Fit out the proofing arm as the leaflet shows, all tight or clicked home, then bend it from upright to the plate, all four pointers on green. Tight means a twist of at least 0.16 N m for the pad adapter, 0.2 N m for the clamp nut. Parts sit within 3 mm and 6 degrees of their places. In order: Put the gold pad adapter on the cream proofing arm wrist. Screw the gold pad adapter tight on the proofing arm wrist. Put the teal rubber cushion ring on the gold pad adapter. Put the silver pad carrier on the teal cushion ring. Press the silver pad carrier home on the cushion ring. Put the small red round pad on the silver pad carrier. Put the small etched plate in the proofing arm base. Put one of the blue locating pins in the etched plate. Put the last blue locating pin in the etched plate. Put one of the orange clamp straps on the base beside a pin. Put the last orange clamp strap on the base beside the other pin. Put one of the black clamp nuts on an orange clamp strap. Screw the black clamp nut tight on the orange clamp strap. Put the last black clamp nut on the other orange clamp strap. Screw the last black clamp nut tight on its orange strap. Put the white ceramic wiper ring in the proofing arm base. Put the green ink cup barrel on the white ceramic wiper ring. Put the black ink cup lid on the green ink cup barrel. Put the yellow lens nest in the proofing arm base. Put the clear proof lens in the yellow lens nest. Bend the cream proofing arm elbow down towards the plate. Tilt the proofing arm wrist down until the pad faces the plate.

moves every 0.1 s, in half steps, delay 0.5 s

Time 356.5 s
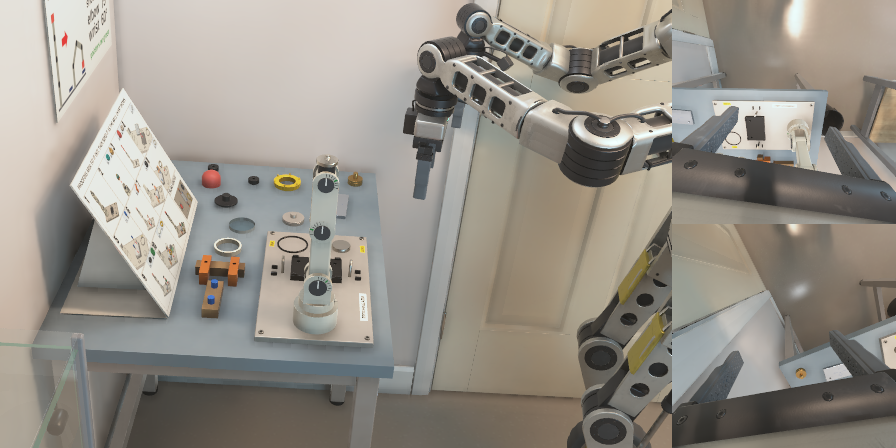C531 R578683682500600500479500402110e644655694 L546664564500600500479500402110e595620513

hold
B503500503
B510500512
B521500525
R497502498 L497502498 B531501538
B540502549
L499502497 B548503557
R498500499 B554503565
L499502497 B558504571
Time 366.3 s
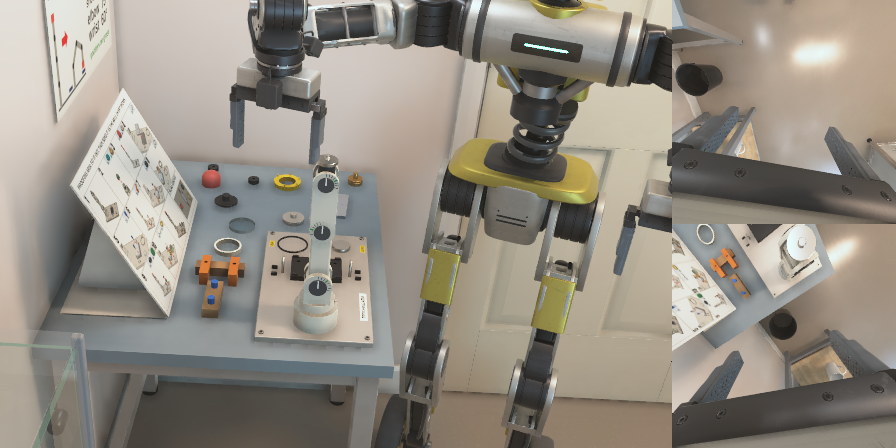C531 R481638532500600500594500465110e479613594 L611649475500600500594500465110e671611518

B500500480
R501500498
R502500497 L503502499
hold
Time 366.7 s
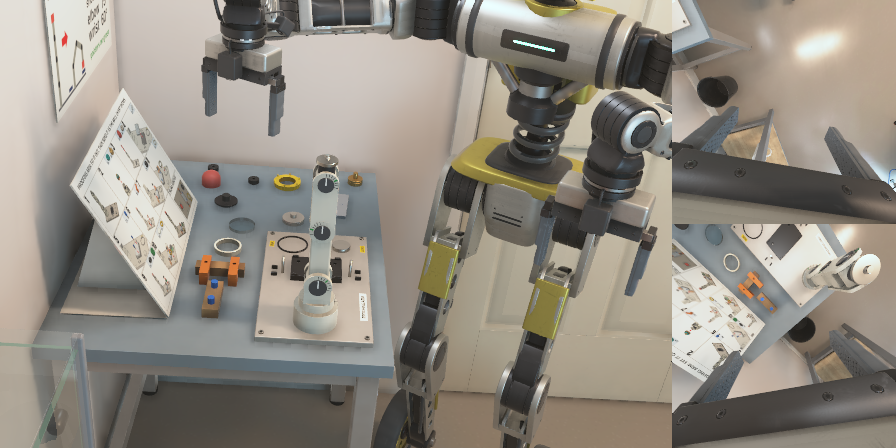C531 R467638557500600500585500448110e476613622 L584649476500600500585500448110e648611505

hold
hold
R505500512503498499500
R512500528503498499495e495494525
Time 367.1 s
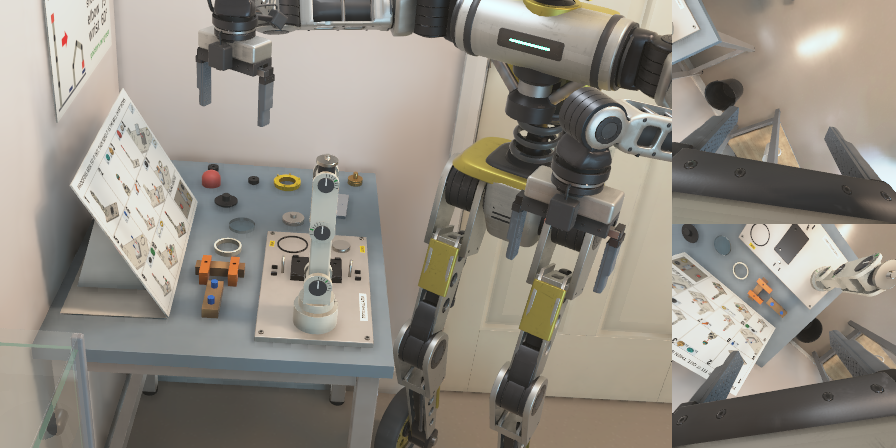C531 R465638562500600500583500445110e477613626 L579649477500600500583500445110e644611504

R523500552505496499500e492486551
R533502575510494499495e491482567
R540512588513492498500e497488577 Le501500498
R542526591512492495497e503490583
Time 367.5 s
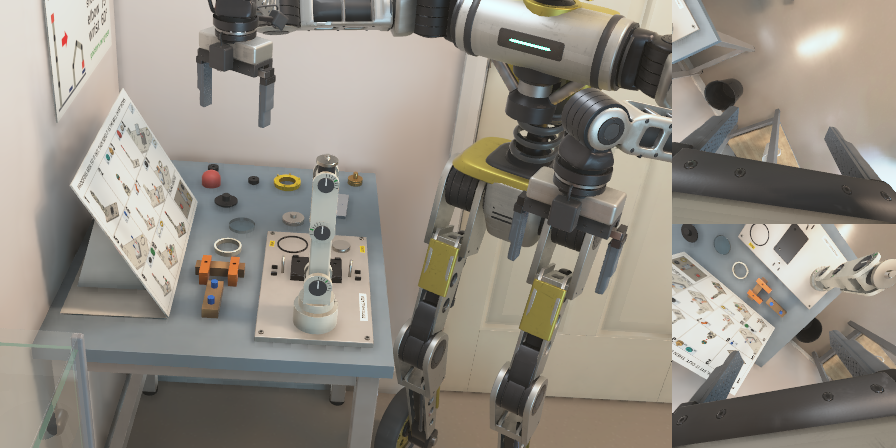C531 R466638562500600501584500446110e477613626 L580649477500600500584500445110e644611504

R535550583512494495500e505504579
R530574568509494496500e509512568
R521592544
R511600525
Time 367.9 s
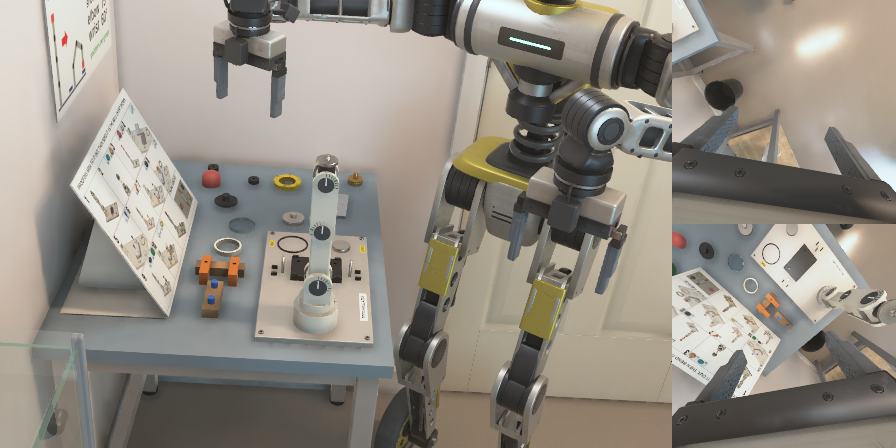C531 R472639577500600507586503449100e475610640 L580649477500600500584500445110e644611504

R505606512
R503608506
R504608505
R505606507498500499503
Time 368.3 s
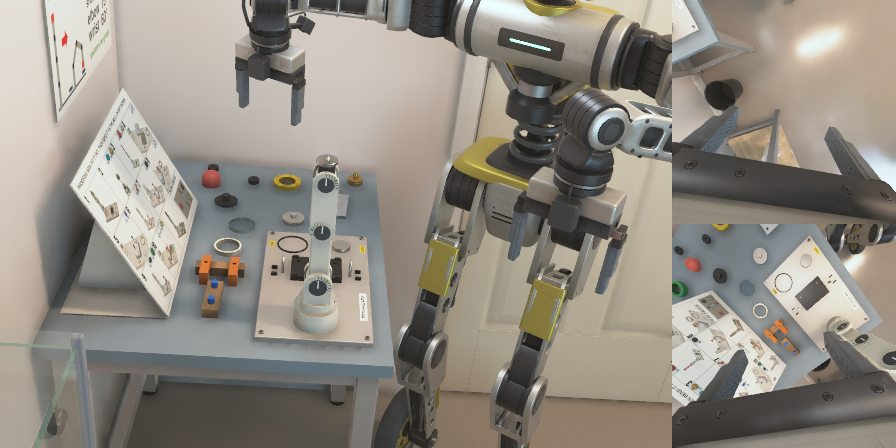C531 R479654591502599513588504453097e477612655 L580649477500600500584500445110e644611504

R508602518500500500500
R515596534502498501491
R524582555505496499500
R533566575508494498496
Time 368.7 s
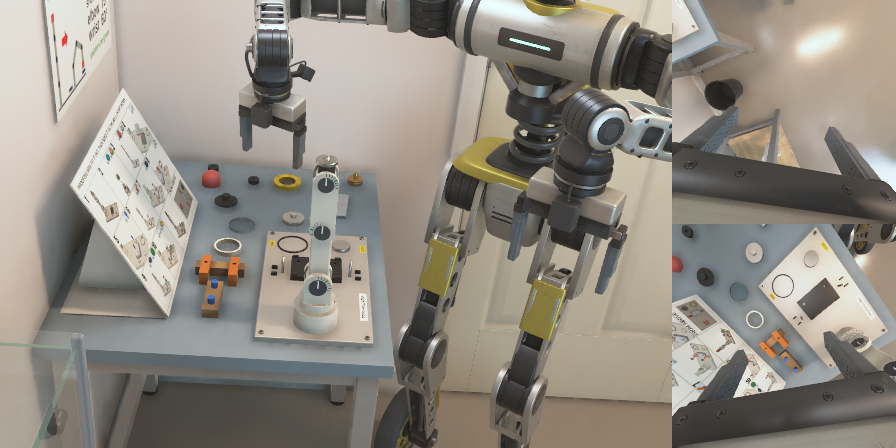C531 R480675593503599513588504453097e478616658 L580649477500600500584500445110e644611504

R540546588509492496500
R542530596512492495496
R544520599514492496500
R544516599514492496495
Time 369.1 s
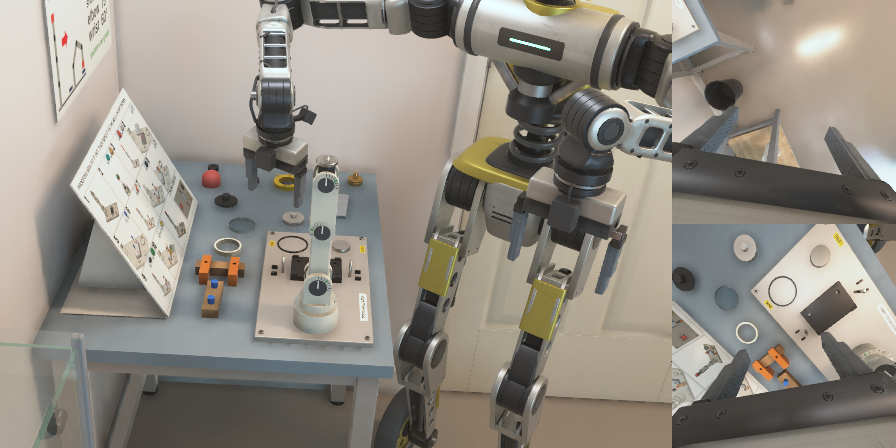C531 R483699601503599516589504454091e479622660 L580649477500600500584500445110e644611504

R544514599513492494500
R544512599513492494496
R545512602515492495500
R545514602515492495495
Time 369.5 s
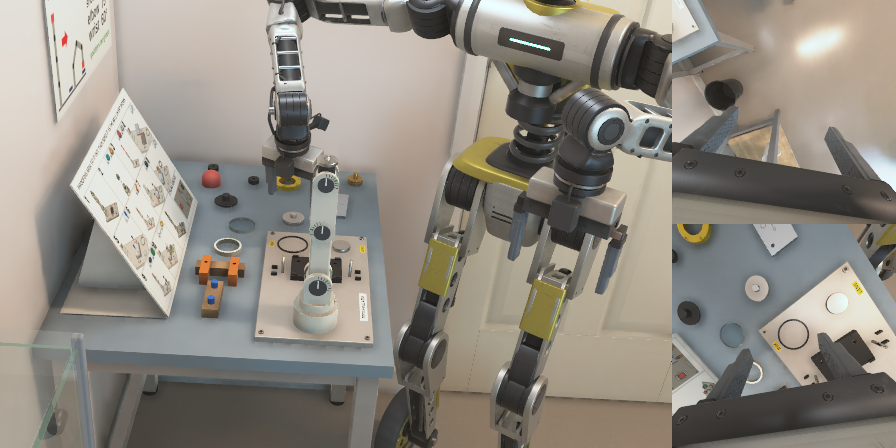C531 R491706618504597523591505459082e482620668 L580649477500600500584500445110e644611504

R544514599513492494500
R544514599513492494496e516482525
R546514600514492492500e515488522
R544512599514492492495
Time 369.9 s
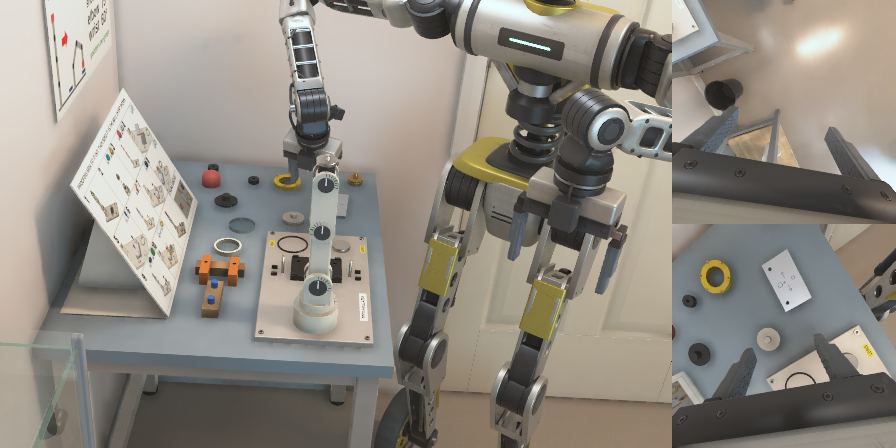C531 R502709643506594534594506467073e487613679 L580649477500600500584500445110e644611504

R544512599513492494500
R544514599513492494497
R540520588511492493500
R532524572510494494500
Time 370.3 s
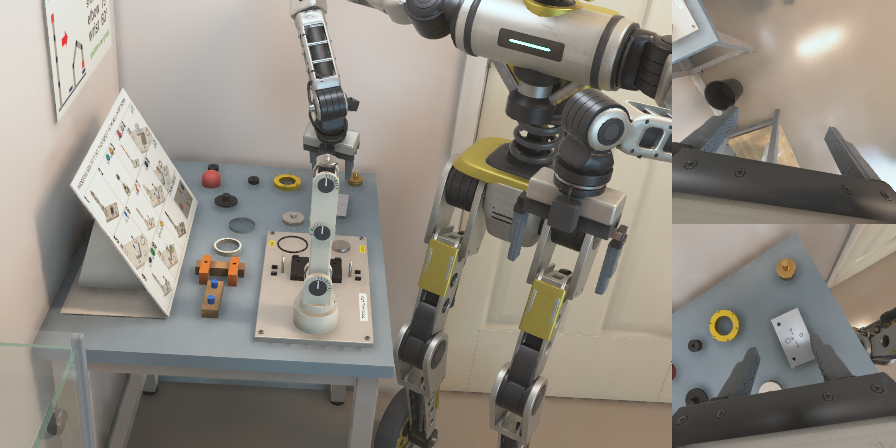C531 R512713665509589544596504473064e490609684 L580649477500600500584500445110e644611504

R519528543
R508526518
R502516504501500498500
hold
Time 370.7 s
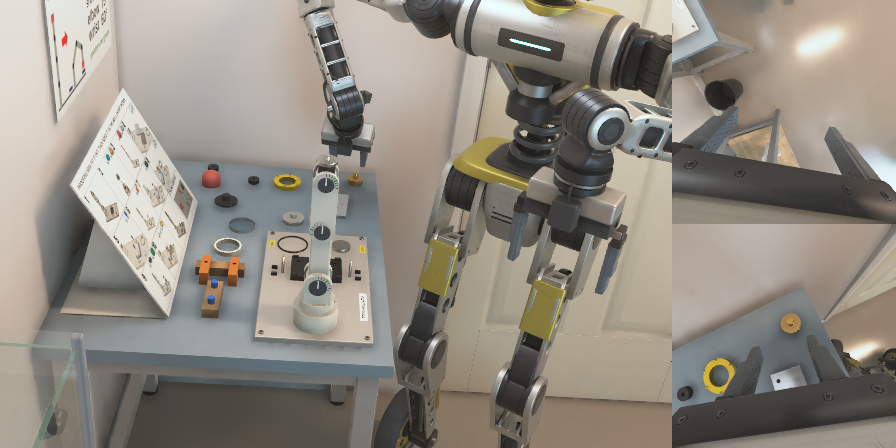C531 R521715684510585552598501479057e491607685 L580649477500600500584500445110e644611504

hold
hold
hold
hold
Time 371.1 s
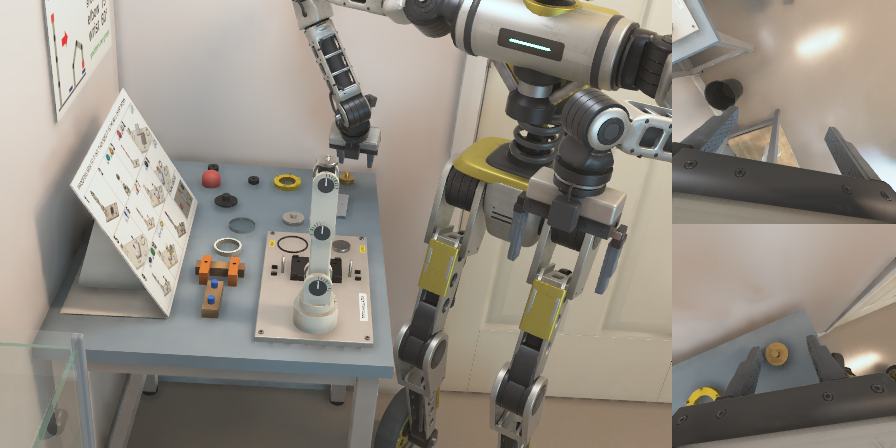C531 R525721692511583555598500481057e489613682 L580649477500600500584500445110e644611504

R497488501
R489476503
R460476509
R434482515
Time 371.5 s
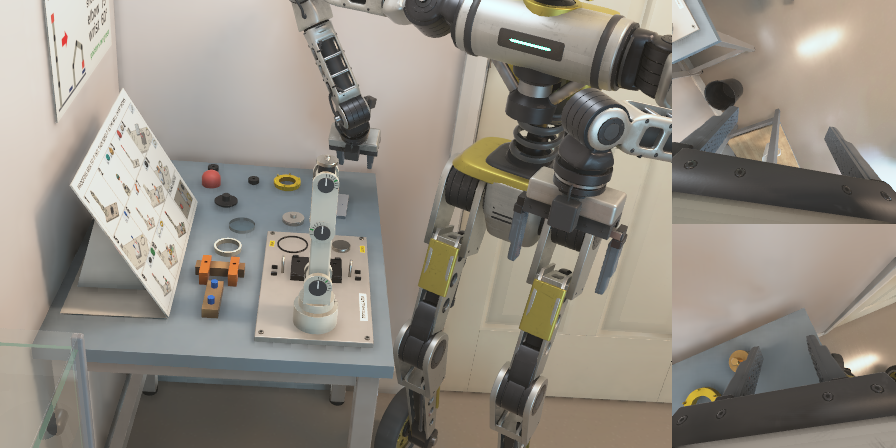C531 R525721692511583555598500481057e489613682 L580649477500600500584500445110e644611504

R421496517
R425512517
R452524511
R479526504
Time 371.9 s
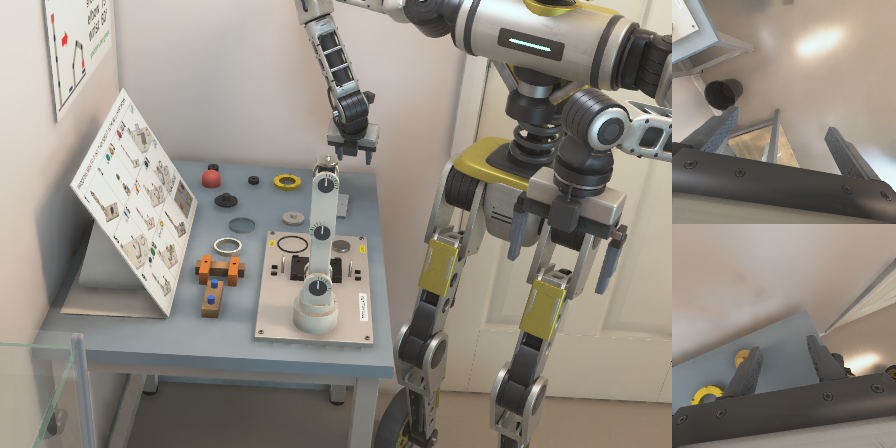C531 R521717693511583555598500481057e491608685 L580649477500600500584500445110e644611504

R495516501
hold
hold
hold
